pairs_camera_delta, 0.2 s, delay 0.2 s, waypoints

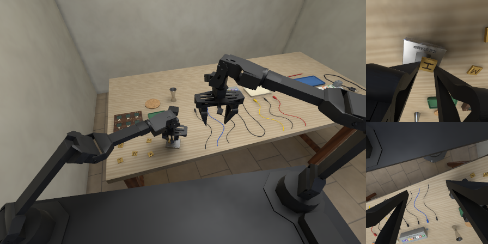R 112 -2 582, 0 74 67, -99 10 -12, 66. L -59 85 842, -4 51 86, -99 -12 2, 24. Camera 708, 0 -69 -72

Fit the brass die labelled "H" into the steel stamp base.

R: position x=-1 y=+0 z=+0 rotation rx=-0.3 ry=+0.5 rz=-0.7 | L: position x=+6 y=+3 z=+4 rotation rx=-0.1 ry=+1.5 rz=-1.0 grip=-10
